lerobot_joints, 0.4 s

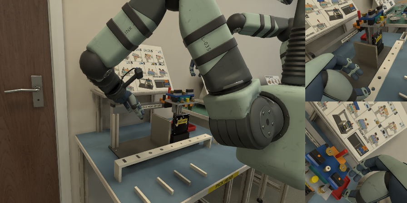R joints 161 19 60 101 68 -26 -13, 465 -102 368, 2 -4 -100, 100 0 2, 24, tips 12 21 104, 20 58 106, 5 58 105, -9 34 55. L joints 163 19 -43 116 -64 -41 -20, 375 266 235, -29 -49 -82, -86 50 1, 24, tips 12 -21 104, 19 -58 105, 5 -58 105, -8 -34 55. Torso joints 623. Base. Camera -97 568 401, 79 -58 -21, -58 -81 5
{"right_j1.pos": 161.2, "right_j2.pos": 19.4, "right_j3.pos": 60.1, "right_j4.pos": 101.2, "right_j5.pos": 68.4, "right_j6.pos": -26.4, "right_j7.pos": -13.3, "right_grip.pos": 30, "right_thumb_x.pos": 12.1, "right_thumb_y.pos": 20.7, "right_thumb_z.pos": 104.3, "right_index_x.pos": 20.3, "right_index_y.pos": 57.7, "right_index_z.pos": 105.6, "right_middle_x.pos": 5.5, "right_middle_y.pos": 57.8, "right_middle_z.pos": 105.1, "right_ring_x.pos": -8.6, "right_ring_y.pos": 34.0, "right_ring_z.pos": 55.4, "left_j1.pos": 163.2, "left_j2.pos": 18.7, "left_j3.pos": -43.0, "left_j4.pos": 116.0, "left_j5.pos": -63.5, "left_j6.pos": -41.4, "left_j7.pos": -20.3, "left_grip.pos": 30, "left_thumb_x.pos": 12.4, "left_thumb_y.pos": -21.1, "left_thumb_z.pos": 104.1, "left_index_x.pos": 19.5, "left_index_y.pos": -57.8, "left_index_z.pos": 105.1, "left_middle_x.pos": 5.1, "left_middle_y.pos": -57.6, "left_middle_z.pos": 105.2, "left_ring_x.pos": -8.4, "left_ring_y.pos": -33.9, "left_ring_z.pos": 55.1, "t1.pos": 623.1, "forward.pos": 0.0, "left.pos": 0.0, "turn_left.pos": 0.0}

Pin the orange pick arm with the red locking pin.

{"right_j1.pos": 162.2, "right_j2.pos": 19.8, "right_j3.pos": 60.4, "right_j4.pos": 101.7, "right_j5.pos": 69.0, "right_j6.pos": -27.5, "right_j7.pos": -13.4, "right_grip.pos": 31, "right_thumb_x.pos": 12.3, "right_thumb_y.pos": 21.2, "right_thumb_z.pos": 104.3, "right_index_x.pos": 20.3, "right_index_y.pos": 57.6, "right_index_z.pos": 105.6, "right_middle_x.pos": 5.5, "right_middle_y.pos": 57.6, "right_middle_z.pos": 105.0, "right_ring_x.pos": -8.5, "right_ring_y.pos": 34.0, "right_ring_z.pos": 55.5, "left_j1.pos": 163.2, "left_j2.pos": 18.7, "left_j3.pos": -43.0, "left_j4.pos": 116.1, "left_j5.pos": -63.5, "left_j6.pos": -41.4, "left_j7.pos": -20.3, "left_grip.pos": 30, "left_thumb_x.pos": 12.8, "left_thumb_y.pos": -20.9, "left_thumb_z.pos": 104.0, "left_index_x.pos": 19.1, "left_index_y.pos": -57.4, "left_index_z.pos": 105.1, "left_middle_x.pos": 6.0, "left_middle_y.pos": -57.6, "left_middle_z.pos": 105.4, "left_ring_x.pos": -8.4, "left_ring_y.pos": -33.9, "left_ring_z.pos": 55.1, "t1.pos": 623.1, "forward.pos": 0.2, "left.pos": 0.1, "turn_left.pos": 0.0}
